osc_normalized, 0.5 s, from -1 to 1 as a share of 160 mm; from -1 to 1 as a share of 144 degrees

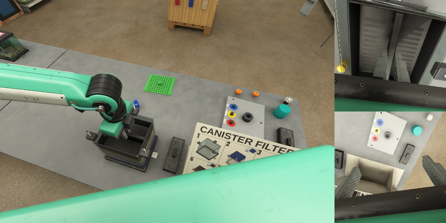R 457 -471 465, 0 0 -100, 0 -100 0, 110. L 388 80 145, 0 0 -100, 88 -48 0, 11. Base. Camera 124 -15 633, 55 -11 -83, -19 -98 0

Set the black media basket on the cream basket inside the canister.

[0.000, 0.000, 0.000, 0.000, 0.000, 0.000, -1.00, 0.002, 0.002, -0.003, 0.002, 0.000, 0.000, 0.49, 0.000, 0.000, 0.000]
